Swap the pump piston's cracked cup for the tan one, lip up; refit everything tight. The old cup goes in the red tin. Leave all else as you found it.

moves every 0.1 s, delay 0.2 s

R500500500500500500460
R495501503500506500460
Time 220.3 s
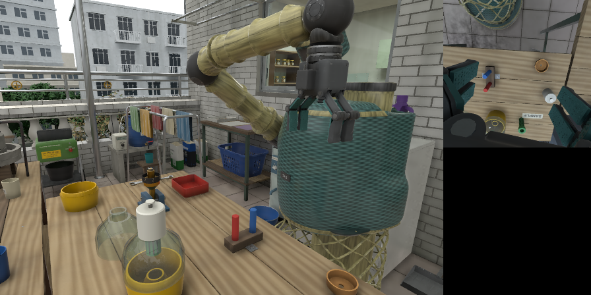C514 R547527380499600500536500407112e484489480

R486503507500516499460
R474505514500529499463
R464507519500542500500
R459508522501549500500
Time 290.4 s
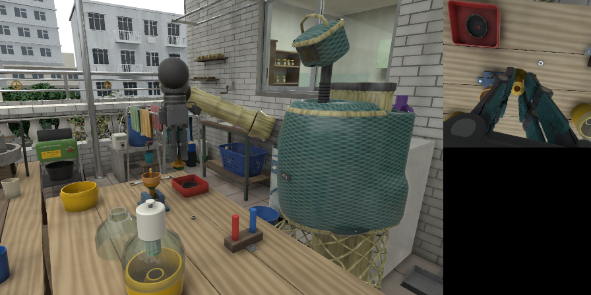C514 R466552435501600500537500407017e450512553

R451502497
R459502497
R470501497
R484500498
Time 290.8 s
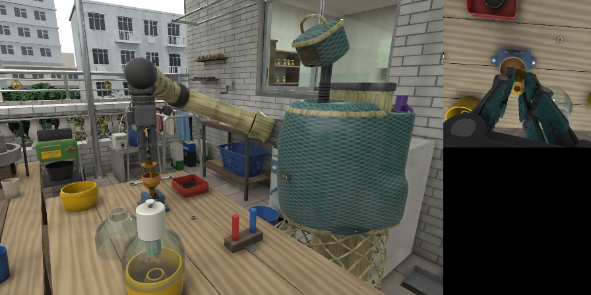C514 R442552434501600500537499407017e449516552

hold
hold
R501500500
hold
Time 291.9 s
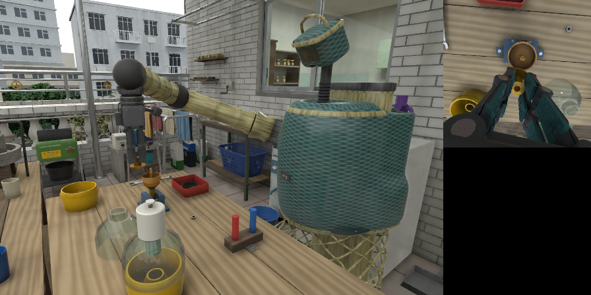C514 R436553434500600500537500407017e448516551

R508499503
R516500506
R519500508
R517501508
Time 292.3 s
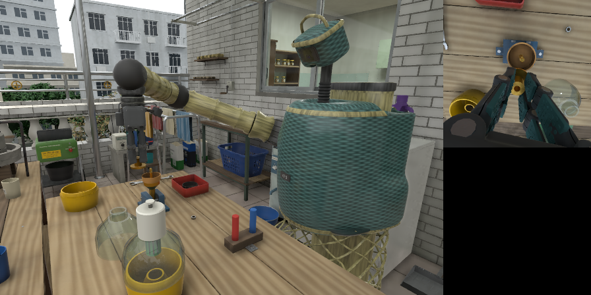C514 R437553434500600500537500407017e448516552

R512504505
R507506502
R503507501
R500506500
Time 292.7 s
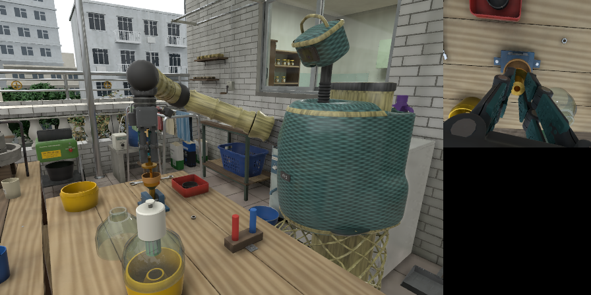C514 R444554437500600500537500407017e449516555

R500504500
hold
hold
hold
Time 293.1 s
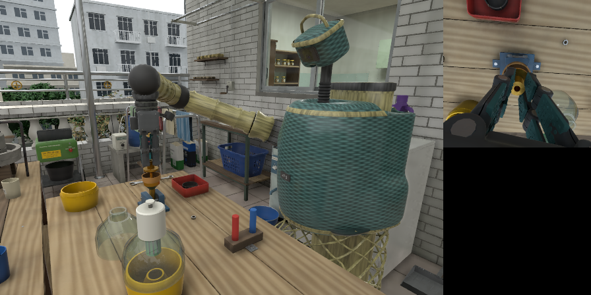C514 R445557437500600500537500407017e448517556

hold
R501506500
R501513500
R501516500
R501514500
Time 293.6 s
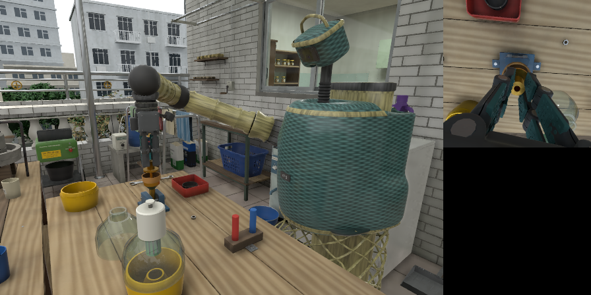C514 R445558437500600500537500407017e448517556

R501511500e497509500
R501508500
R501504500
hold
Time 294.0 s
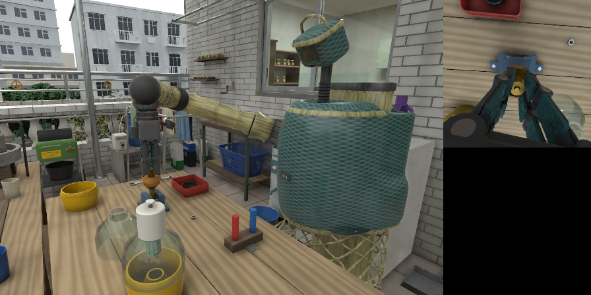C514 R445564437500600500537500407017e447521556

hold
hold
R501500500500500500519
hold
hold
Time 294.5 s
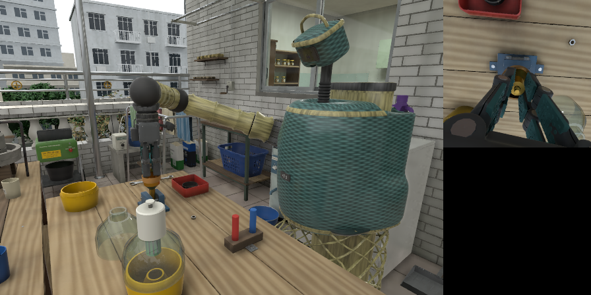C514 R445565437500600500537500407017e447521556

hold
hold
hold
R500488499
R502477498500500500504
